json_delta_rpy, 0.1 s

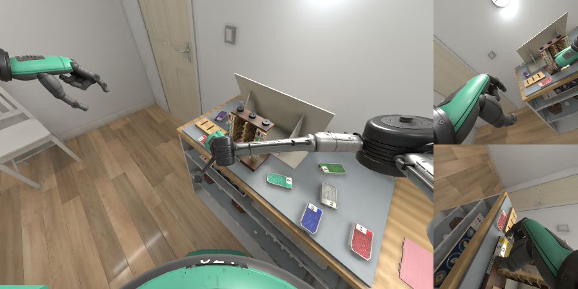R 472 -15 92, 36 -39 -85, 75 66 2, 29, tips 15 15 124, 15 72 125, 6 45 63, -10 42 56, -22 42 51. L 468 341 334, 26 -23 -94, -72 60 -35, 38, tips 15 -10 124, 15 -83 125, 6 -44 74, -10 -40 66, -22 -39 59. Base. Head 0 45. Camera 101 0 540, 68 0 -74, 0 -100 0

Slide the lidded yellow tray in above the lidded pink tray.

{"right": {"position": {"x": 0.2, "y": -0.7, "z": -1.8}, "grip": 0.14}}
